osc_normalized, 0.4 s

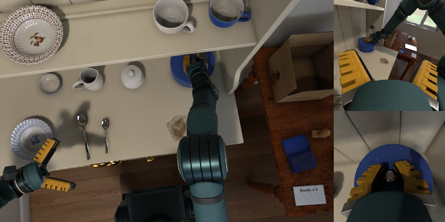R 742 -232 101, 84 1 -54, 2 -100 0, 17. L 421 182 312, 29 -95 -7, -95 -30 6, 87. Camera 388 -79 1028, 18 -3 -98, -14 -99 0

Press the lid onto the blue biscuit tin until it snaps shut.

[0.032, 0.007, -0.047, -0.012, 0.158, 0.000, 0.93, 0.000, 0.000, 0.000, 0.000, 0.000, 0.000, -1.00]
